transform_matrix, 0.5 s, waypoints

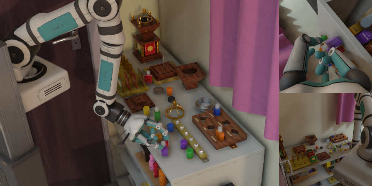R 301 -416 58, 31 -81 -50, 83 49 -27, 30, tips 0 -27 147, -21 7 88, -10 -13 112, -15 21 147, -39 -13 146. Base. Camera -594 -1286 1115, 57 61 -55, 69 -72 -8
matrix: -0.458 0.833 0.310 0.301 0.336 0.486 -0.807 -0.416 -0.823 -0.266 -0.502 0.058; gripper: 0.030; thumb: 0.000 -0.027 0.147; index: -0.021 0.007 0.088; middle: -0.010 -0.013 0.112; ring: -0.015 0.021 0.147; little: -0.039 -0.013 0.146
base: 0.000 0.000 0.000

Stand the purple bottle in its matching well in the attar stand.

matrix: -0.459 0.833 0.310 0.301 0.337 0.486 -0.807 -0.416 -0.822 -0.266 -0.503 0.058; gripper: 0.022; thumb: 0.000 -0.017 0.148; index: -0.020 0.007 0.093; middle: -0.012 -0.016 0.105; ring: -0.011 0.016 0.148
